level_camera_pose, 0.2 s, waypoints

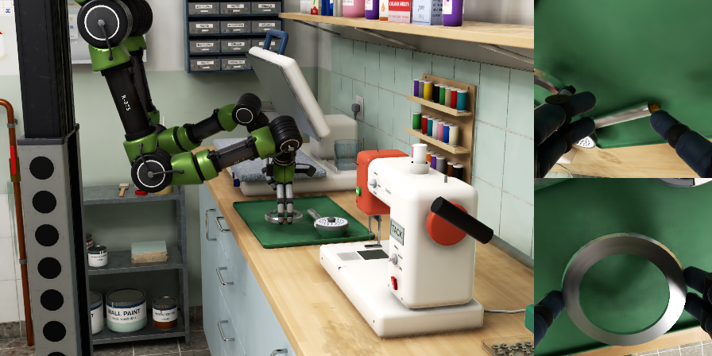R 41 565 1952, 0 100 1, 4 1 -100, 93, tips 0 -56 146, 12 55 147, -12 55 146. L 42 524 2107, 28 86 -43, 53 24 81, 44, tips 0 31 146, 12 -30 147, -12 -30 147. Base. Camera 621, 0 23 97, 100 1 0
R510641738500600501504501400093t500500500i500500500m500500500 L510631777528586457553524581044t500500500i500500500m500500500 B500500500

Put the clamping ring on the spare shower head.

R525637732499600500505500400079t500514501i500490501m500487500 L517632775519589458583509556044
